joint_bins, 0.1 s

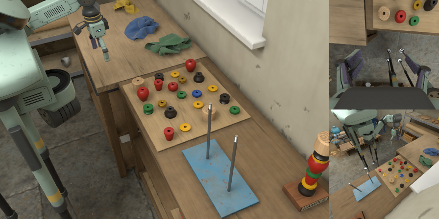R joints -111 106 56 123 58 106 159, 462 232 255, 4 0 -100, -1 -100 0, 106. Torso joints 595. Base. Camera 217 -881 953, 30 67 -68, 89 -46 -6

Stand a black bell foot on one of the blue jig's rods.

137 128 136 127 136 118 125 140 129 128 128 128
